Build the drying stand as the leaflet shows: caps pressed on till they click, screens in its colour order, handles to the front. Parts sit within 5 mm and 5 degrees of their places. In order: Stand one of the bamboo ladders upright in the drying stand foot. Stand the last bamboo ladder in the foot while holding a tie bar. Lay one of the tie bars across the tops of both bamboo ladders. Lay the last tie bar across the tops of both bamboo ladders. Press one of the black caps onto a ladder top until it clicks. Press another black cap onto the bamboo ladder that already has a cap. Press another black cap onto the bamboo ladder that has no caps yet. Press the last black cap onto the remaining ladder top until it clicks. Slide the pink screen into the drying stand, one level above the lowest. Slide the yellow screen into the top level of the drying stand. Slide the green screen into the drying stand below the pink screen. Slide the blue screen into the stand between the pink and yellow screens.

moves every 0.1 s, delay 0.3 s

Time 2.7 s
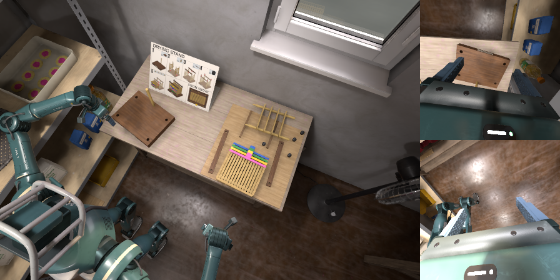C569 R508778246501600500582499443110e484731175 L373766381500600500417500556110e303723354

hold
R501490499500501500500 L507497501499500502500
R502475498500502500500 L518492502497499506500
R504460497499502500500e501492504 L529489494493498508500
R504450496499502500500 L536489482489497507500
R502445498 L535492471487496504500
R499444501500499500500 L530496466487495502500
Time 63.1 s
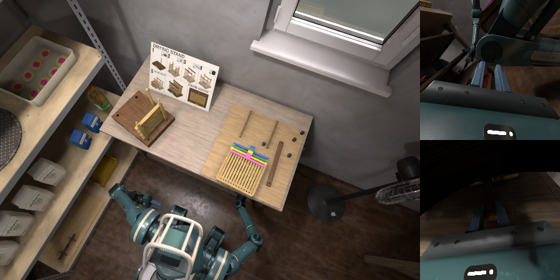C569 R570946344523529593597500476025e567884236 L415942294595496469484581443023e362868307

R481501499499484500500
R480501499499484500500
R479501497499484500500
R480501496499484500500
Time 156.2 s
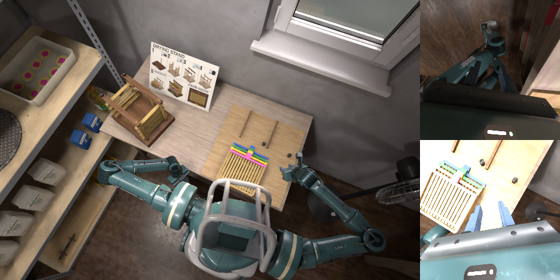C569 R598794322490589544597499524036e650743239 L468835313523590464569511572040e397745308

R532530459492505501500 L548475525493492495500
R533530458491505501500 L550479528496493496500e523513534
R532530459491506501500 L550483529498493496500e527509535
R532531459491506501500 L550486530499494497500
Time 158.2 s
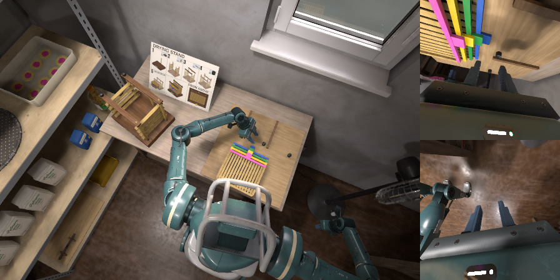C569 R650844257490599498599510489036e643745199 L568812373552582475542502591040e473759353

L505507500
hold
hold
L499501500
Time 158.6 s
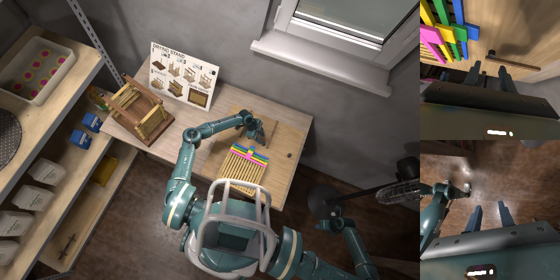C569 R650844257490599498599510489036e643745199 L575819373552582476541500591040e480761351

hold
hold
hold
hold
R500501501 L499500501
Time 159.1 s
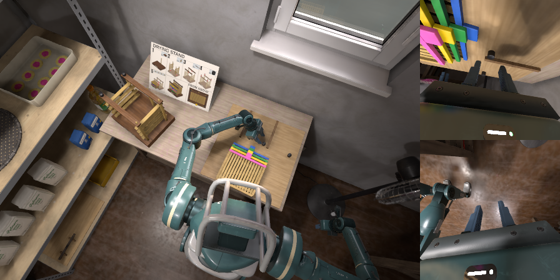C569 R650843257490599498599510489036e643745199 L575819373552582477541500591040e480761351

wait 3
L505508498
L510517497500500499500
L513523495
L512521495
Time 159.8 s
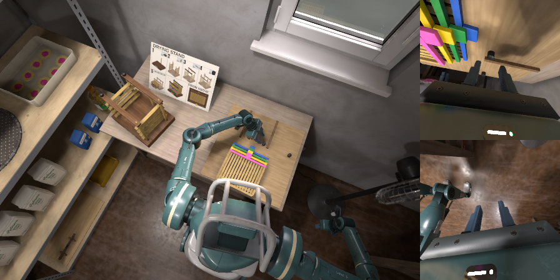C569 R650844257490599498599510489036e643745199 L574819374552582477541500591040e481762351

L511519495
L510515497501499500500
L506509498
hold
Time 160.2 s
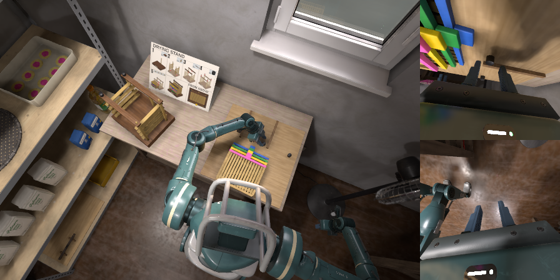C569 R650844257490599498599510489036e643745199 L579827372553582476541500591040e485766349

hold
L500500500500500500460
hold
hold
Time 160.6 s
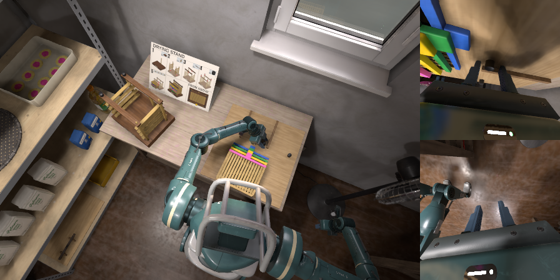C569 R650844257490599498599510489036e643745199 L581831371553582477540499592040e488768348

hold
hold
hold
hold
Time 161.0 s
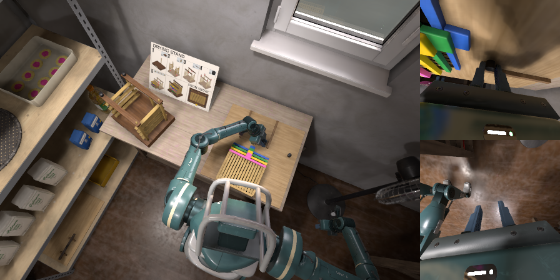C569 R650844257490599498599510489036e643745199 L581831371553582477540499592020e489768348

hold
L499483500
L497467501500499500500
L488455505500497500500e477475512
L477456510499494500500e469473513
L465462515499491500500e458475511
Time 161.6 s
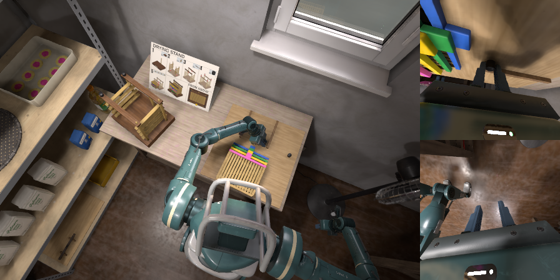C569 R650844257490599498599510489036e643745199 L581827371553582478540499592020e486765349

L457470517499490500500
L452474520500489500500
L452475520500488500500
L453476519500488500500
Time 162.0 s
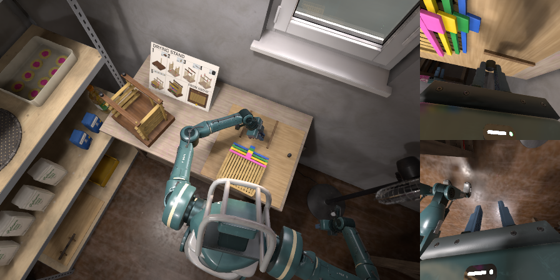C569 R650844257490599498599510489036e644745199 L571810376555582483531499595020e470755354

L453477519500488500500e457483494
L452477519499488500500
L452477519499488501500
L451478520500488501500
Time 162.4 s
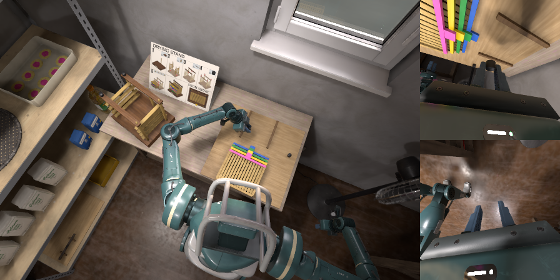C569 R650844257490599498599510489036e644745199 L550800384558581493514499599020e450750352

L450478520500488500500
L450479519500488500500
L450479519500488500500e469491484
Re500501500 L450480519500488500500e472490483
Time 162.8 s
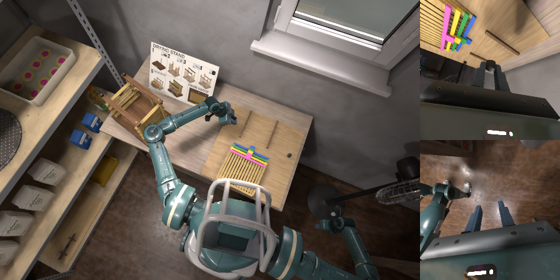C569 R650844257490599498599510489036e644745199 L530790392558582503496499600020e435745347

R500500500 L449481519500487500500
L449482518500487501500
L448481519500487501500
L448482518500487500500
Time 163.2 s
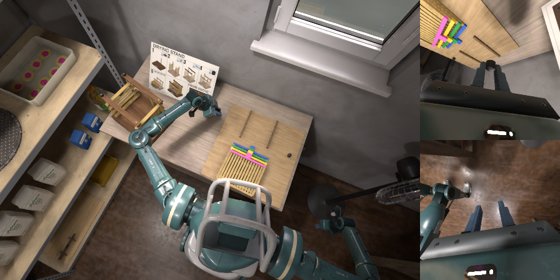C569 R650844257490599498599510489036e643746199 L509782400557581513479500598020e422742340

L448483517500488500500
L447482516500487500500
L448482515500487500500e487494486
L447481513500486501500
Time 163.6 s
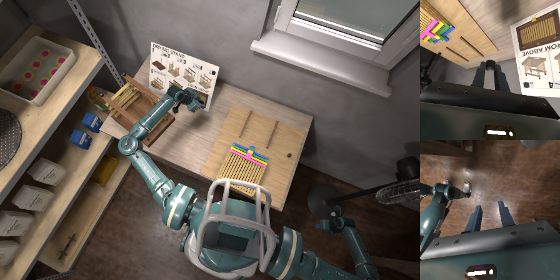C569 R650844257490599498599510489036e643745199 L490775406554582522463500593020e416741335

L446479510500485501500
L446478506500485500500
L448476501500485500500
L452476492500484500500
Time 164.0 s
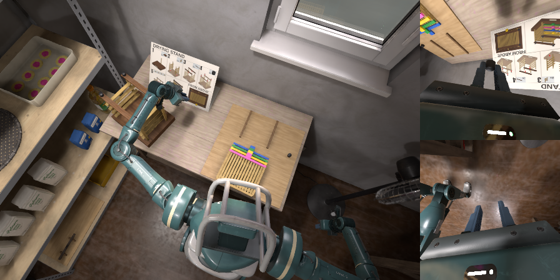C569 R650844257490599498599510489036e643745199 L465766413548582532444500583020e409740327

L458478486500484501500
L471494487500489501500
L485511492500494500500
L494515496
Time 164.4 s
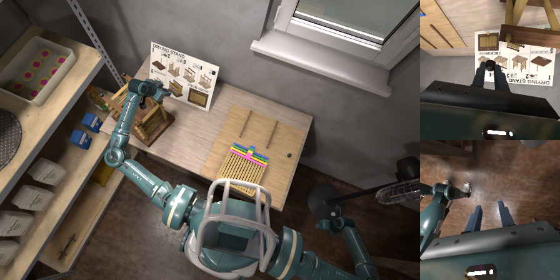C569 R650844257490599498599510489036e643745199 L446757412541582541429500570020e405740322

L498509498
hold
hold
hold
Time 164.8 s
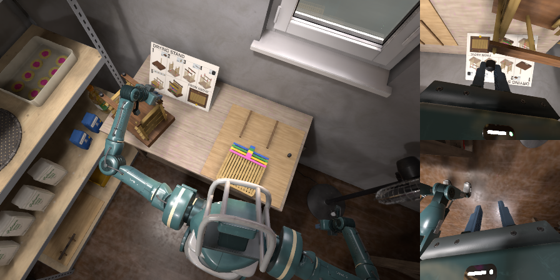C569 R650844257490599498599510489036e643745199 L438758408535582546421500562020e400741315

L499503500
L498507501
L497509501
L497508501
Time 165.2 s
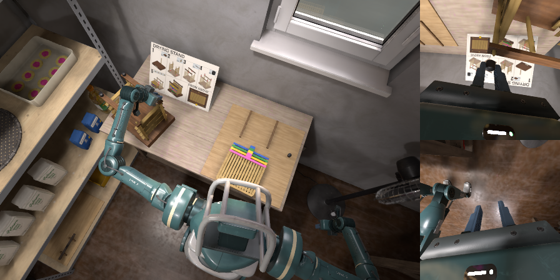C569 R650844257490599498599510489036e643745199 L438760408536582545422500562020e400742315

L498508501
L500509500
L500510500
L500511500
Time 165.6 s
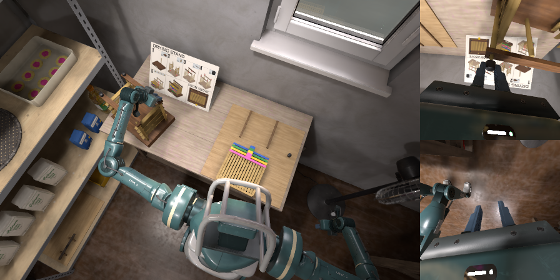C569 R650844257490599498599510489036e643745199 L437763408536582545422500562020e400742314

L500512500
L500514499
L499520500
L498525501
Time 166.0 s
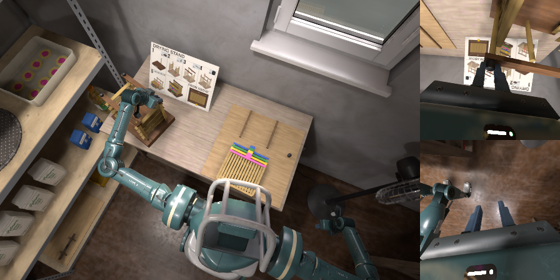C569 R650844257490599498599510489036e643745199 L437766408536581546422499562020e399743313

L498525501496500502500
R499499502499500500500
hold
hold
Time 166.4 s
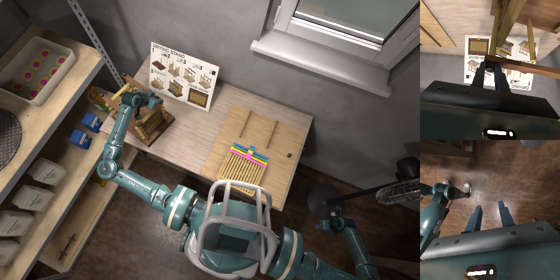C569 R651844257490599498599510489036e644745199 L437767408537579549421499562020e398743312

L498511501
L498501501
L499497501
L500495500
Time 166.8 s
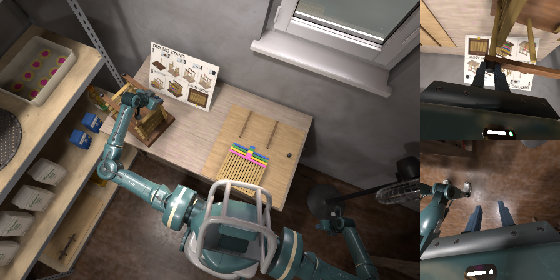C569 R651844257490599497599510489036e644746199 L437767408537579548421499562020e398743312

hold
hold
hold
L500503500
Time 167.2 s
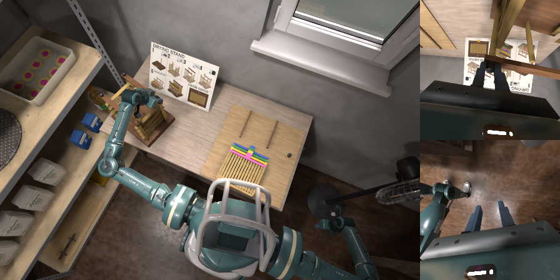C569 R650844257490599497599510489036e644746199 L437767408536582545421500562020e399743314

L500506500500500500516
L500506500
hold
hold
hold
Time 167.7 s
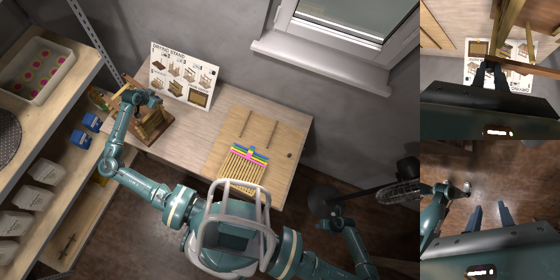C569 R650844257490599497599510489036e644746199 L437767409536582545421500562027e399743313

hold
R500500500 L495490491
L495478483
L514481480501503500500
L539496481501506500500
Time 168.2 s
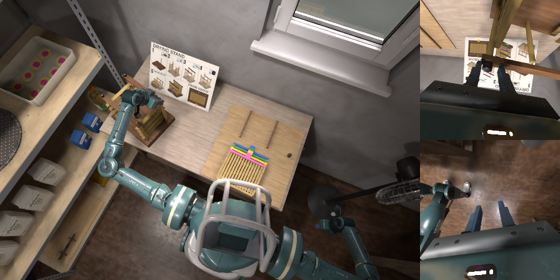C569 R650844257490599497599510489036e644746199 L437767408536582545421500562036e399743313

L554509482500508499500
L557513484500508499504
L556514484500508498500
L556515485500508498500
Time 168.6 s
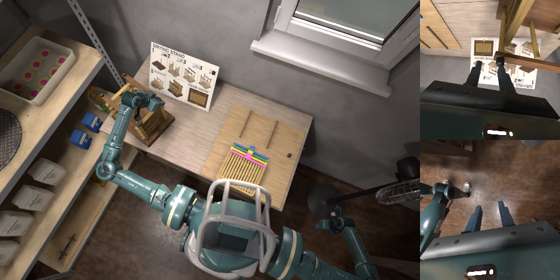C569 R650844257490599497599510489036e644746199 L446762400538581544425499566036e398743311

L556516484500508499500
L556516484500508499500e511497517
L555515484501508499500e513496518
L556515484501508498500e516496521
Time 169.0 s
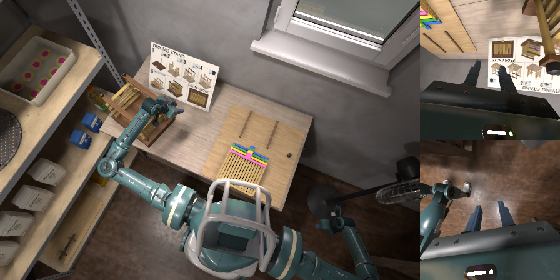C569 R650844257490599497599510489036e644746199 L469768394544580540433501574040e401743316

L555516484500508498500e518499524
L556516483500508499500e521497526
L555516483501508499500e525499528
L554515484501507499500e526499527
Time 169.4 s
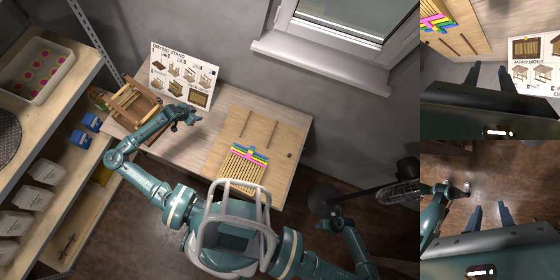C569 R650844257490599497599510489036e644745199 L492774388550579535441501581040e407741325

L554517483500507499500
L554517483500508499500
L554518483500508498500
L554518483501508498500
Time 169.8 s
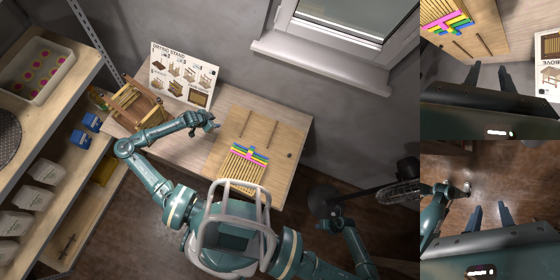C569 R650844257490599497599510489036e644745199 L515781381554579530450501587040e418741336

L553518482501507499500
L554518482501507499500e544505521
L554518482501508498500
L553518482501508498500
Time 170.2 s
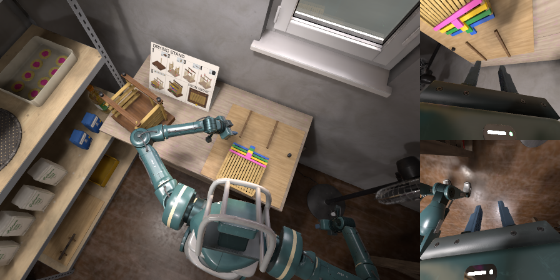C569 R650844257490599497599510489036e644745199 L538789374559577524461501592040e434744347

L552519482500507499500
L553519482500507499500
L552519482501508499500e549510504
L553520481501508499500
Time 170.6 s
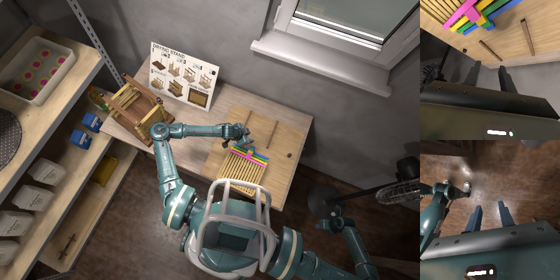C569 R650844257490599497599510489036e644746199 L561796366562576518471501596040e454748353

L552520481501507499500
L551521482500507499500
L549523485500506498500
L546526489501505499500e545515486
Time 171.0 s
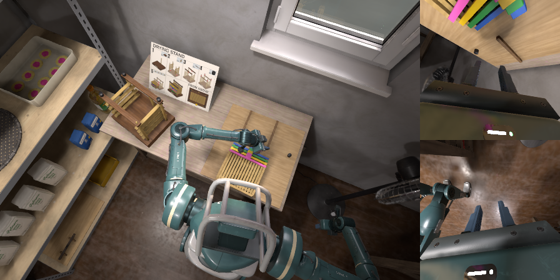C569 R650844257490599497599510489036e644746199 L583805358564576512482501598040e475753354

L535526495501503499500
L524521500
L512514502
L505506502
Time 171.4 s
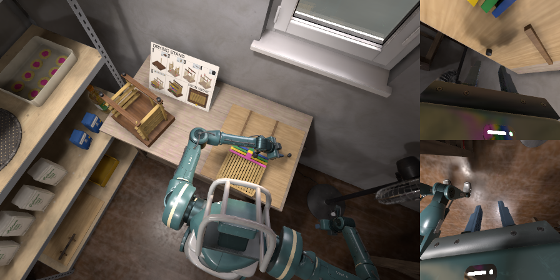C569 R650844257490599497599510489036e644746199 L603815352566575507490500599040e494760348

L501502501
hold
L500500500
hold
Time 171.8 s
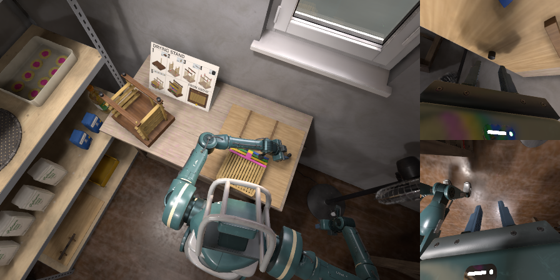C569 R650844257490599497599510489036e644746199 L608820352567574507490500600040e497762346

L501501501
L506508501
L513515502
L516519503
L516518504
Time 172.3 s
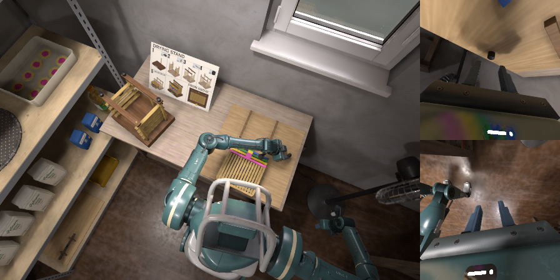C569 R650844257490599497599510489036e644746199 L608821353567574507490500599040e498763346

L515517503
L513514501501499500500
L507508500
hold
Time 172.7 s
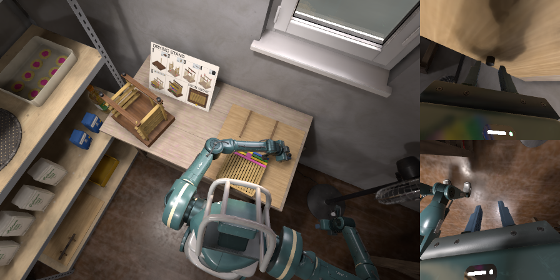C569 R650844257490599497599510489036e644746199 L615828354567574506490500600040e506768340

L500500501500500500500
L500500501500500500460
hold
hold
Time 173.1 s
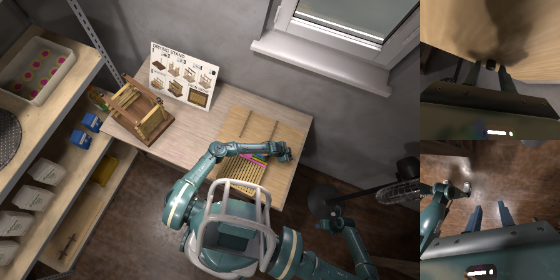C569 R650844257490599497599510489036e644746199 L617830354567574507489500599040e509770338

hold
hold
hold
hold
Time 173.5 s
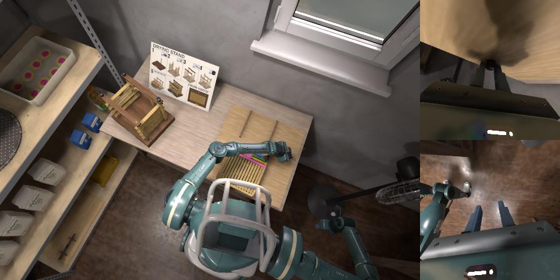C569 R650844257490599497599510489036e644746199 L617831354567574507489500599020e509770338

hold
L499483501
L496466502e492478513
L486456507500498501500
L474458512499495501500
L463464518499493501500
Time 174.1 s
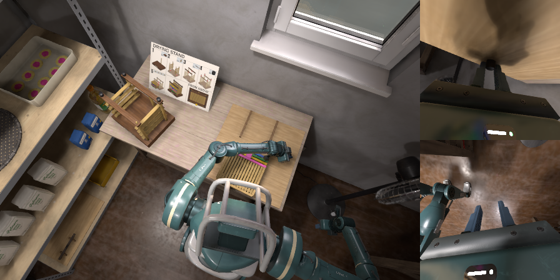C569 R650844257490599497599510489036e644746199 L617829354567574507489500599020e508769338

L455471521499491501500
L451476522499490501500e453481518
L450477522499491501500e452481514
Re499502498 L448478522499491501500e453481510
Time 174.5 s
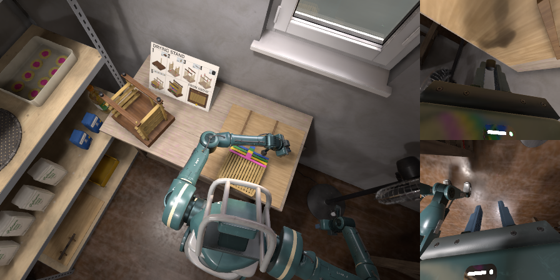C569 R650844257490599497599510489036e644745199 L605810360565575512482500598020e492756350

L449478521499491501500
L448478520499490502500
L449477519499490501500
L447479518499490501500
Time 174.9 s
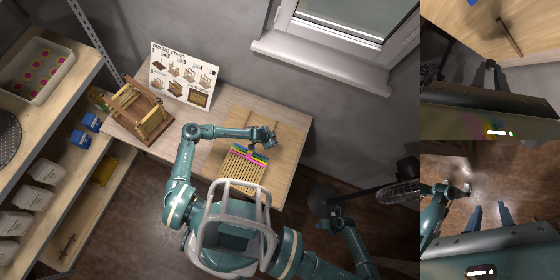C569 R650844257490599497599510489036e644746199 L584800369562576520468501595020e473748354

L447479518500490501500e454487494
Re500500500 L447478517500490501500e455486491
L446479516500490501500e456489488
L445480514499490501500e456492485
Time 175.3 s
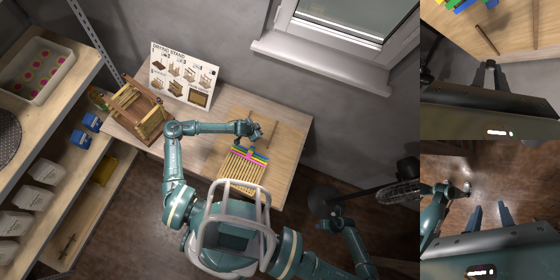C569 R650844257490599497599510489036e644745199 L562791377558577528455501589020e453743353

L446478513500490500500e457492482
L446480511500491500500e458494479
L445480510500491500500e458497476
L445479509500490500500e460497474
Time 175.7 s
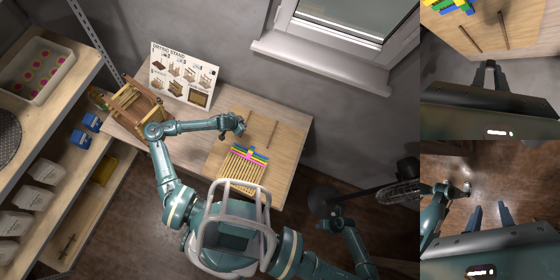C569 R650843257490599497599510489036e644745199 L540781383553577536443501582020e435739347

L445481507500490500500e463497472
L444482506501490500500e465501470
L443483504500490500500e467503468
L443484503500490500500
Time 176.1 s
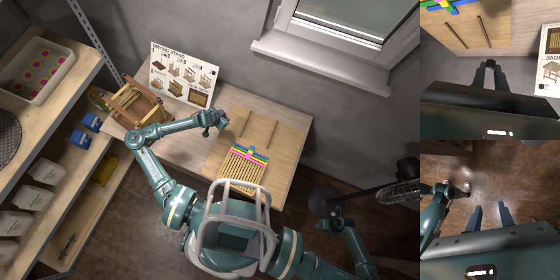C569 R650844257490599497599510489036e644746199 L520774386548577542433501575020e422738339

L443484501501490500500
L443485500501490500500
L442485499501489500500
L442486497500489500500
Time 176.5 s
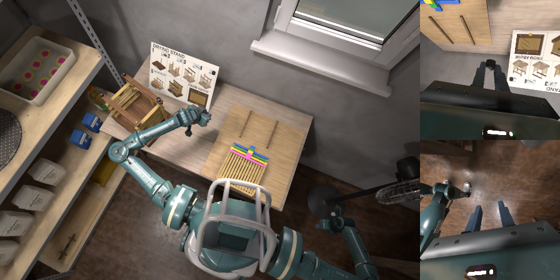C569 R650844257490599497599510489036e644746199 L493766388541576550422501563020e405740322

L442487496500489501500
L441488495500489501500
L442490494501489500500
L441490492501488500500e491514468
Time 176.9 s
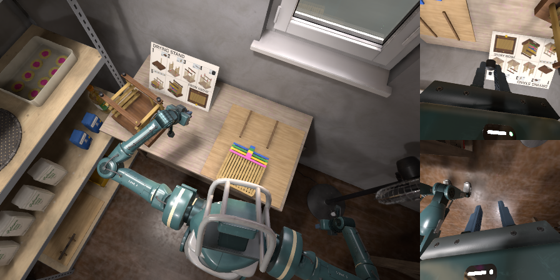C569 R650844257490599497599510489036e644746199 L469760387533575556414500550020e396744307

L442490490501488500500
L442492489500489500500
L441493489500489500500
L442495488500489500500
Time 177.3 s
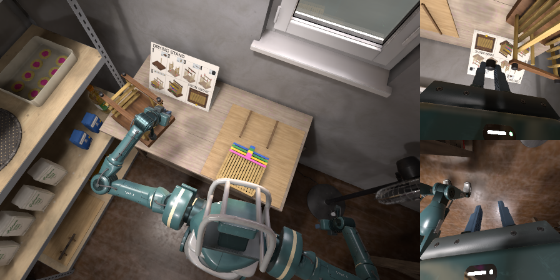C569 R650844257490599497599510489036e644746199 L444755384524575562407500536020e392749294

L447499488501489500500e499511476
L464510491501492501500
L481519495
L493517499500498500500
